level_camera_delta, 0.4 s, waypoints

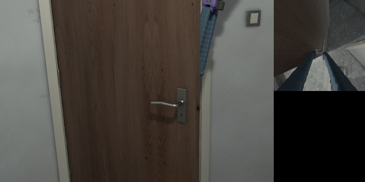R 238 360 1488, -25 96 -12, 54 25 80, 44. Camera 1501, -1 29 96, 100 4 0

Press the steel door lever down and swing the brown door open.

R465500436498511502500
